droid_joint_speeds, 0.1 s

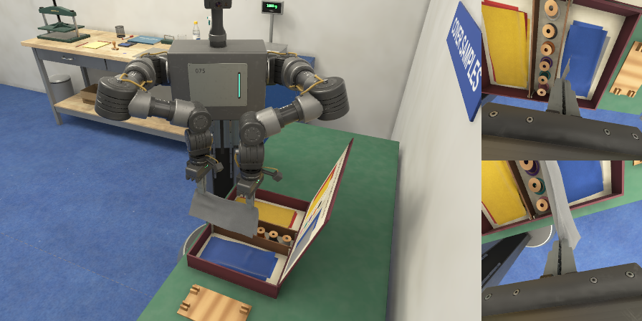R joints 99 6 -109 119 -69 -1 139, 396 -58 1004, -1 0 -100, 89 -46 -1, 2. L joints 98 14 -110 106 -71 3 64, 482 108 1005, -1 0 -100, 89 -45 -1, 2. Torso joints 838. Base. Camera 1334 55 1752, -83 2 -56, 2 100 0

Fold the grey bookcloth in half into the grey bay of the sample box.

[0.00, -0.02, 0.00, -0.01, 0.00, 0.00, 0.01, 0.96, 0.00, 0.02, 0.00, 0.02, 0.00, -0.01, 0.00, 0.98, 0.000, 0.052, 0.000, 0.03]
